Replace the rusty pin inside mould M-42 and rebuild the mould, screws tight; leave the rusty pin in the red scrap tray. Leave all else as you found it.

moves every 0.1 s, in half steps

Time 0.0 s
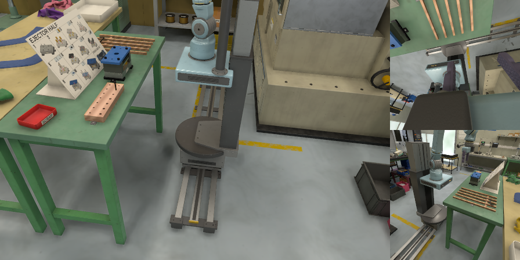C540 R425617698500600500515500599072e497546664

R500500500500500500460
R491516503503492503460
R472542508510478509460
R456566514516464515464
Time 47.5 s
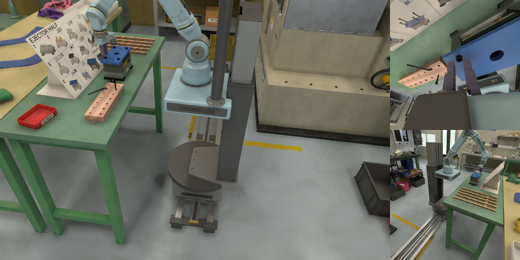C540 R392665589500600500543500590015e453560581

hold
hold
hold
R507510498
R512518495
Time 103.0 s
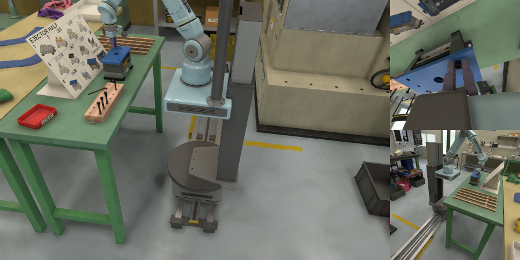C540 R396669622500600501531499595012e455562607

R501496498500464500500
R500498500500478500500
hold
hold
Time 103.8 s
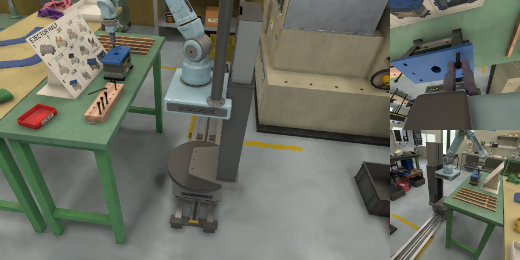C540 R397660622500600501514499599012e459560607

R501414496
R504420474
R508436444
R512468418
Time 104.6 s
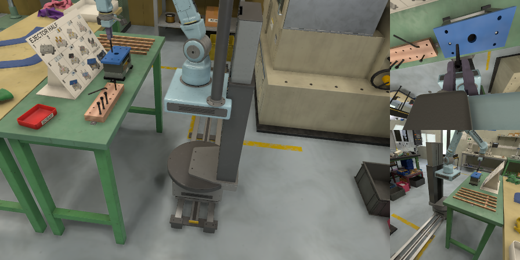C540 R401645591500600501514499599012e471551591

R514504396
R515504394
R515502394
R514502396
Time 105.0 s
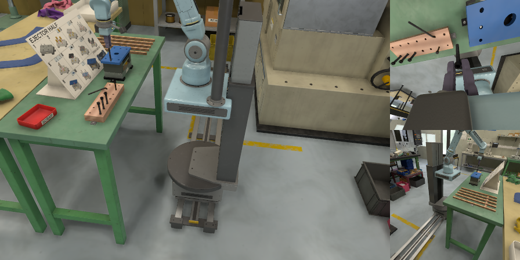C540 R404646568500600501514499599012e471550584

R515504394499500502500
R515504394
R514504398500500500500
R513512400
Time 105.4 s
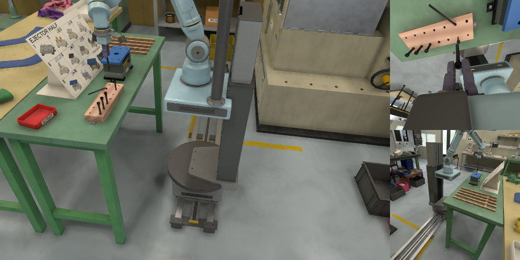C540 R407647545500600501515499599012e470551576

R514528404
R509554429
R505580456
R502580480e450528485
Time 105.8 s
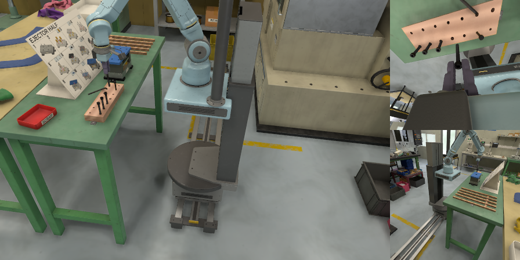C540 R409660531500600501514499599012e461556569

R502562494
R499532502
R501512502
hold
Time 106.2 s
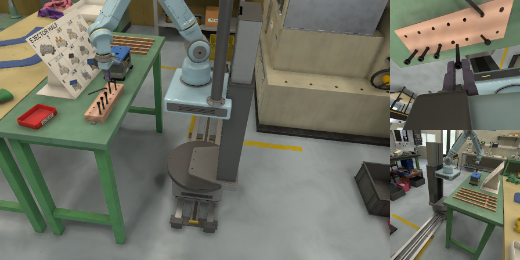C540 R410667531500600501514499599012e456559568

R500498500
hold
R499504498
R499508496
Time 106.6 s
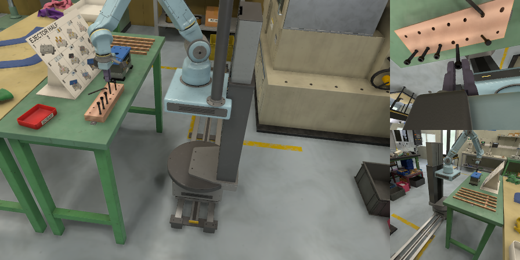C540 R409667530500600501514499599012e456559567

R500510494498500499500
R500508494
R497510495
R498510493499500498500
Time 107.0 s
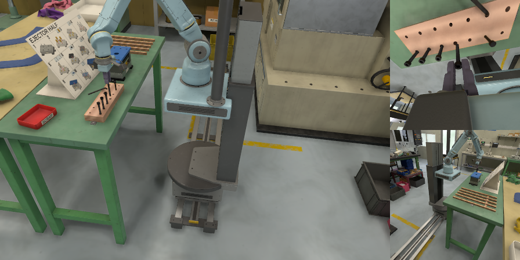C540 R409669529500600500514500599012e454560567

R500510494
R499510498
R501510498
R500510500
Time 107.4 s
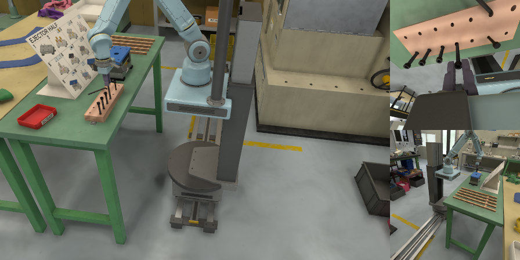C540 R409671528501600499515500599012e452562566

R500512500
R500512500
R500512500
R500510500
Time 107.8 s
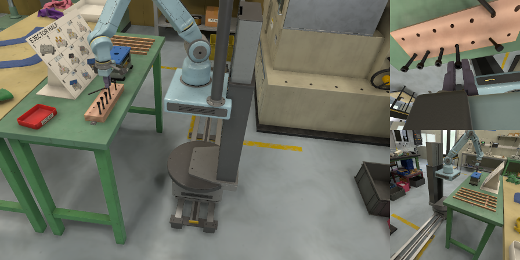C540 R409674528501600500514500599012e451563565

R500510500
R500510500
R500512500
R500512500
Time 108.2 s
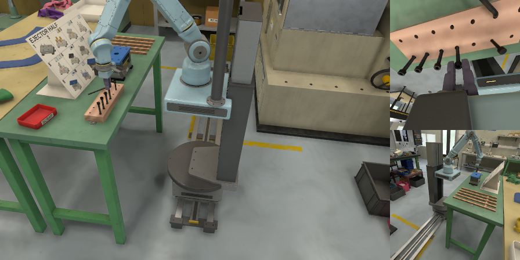C540 R409677528501600500514500599012e449564565

R500512500
R500510500
R500510500
R500500500
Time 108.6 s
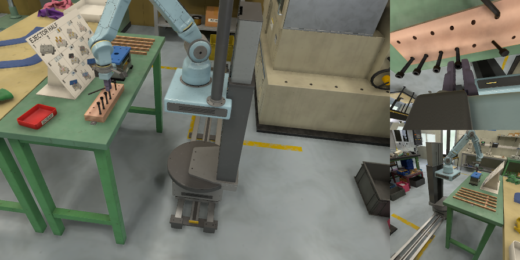C540 R409678528501600500514500599012e448565564

hold
hold
hold
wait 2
R501500498500500500510
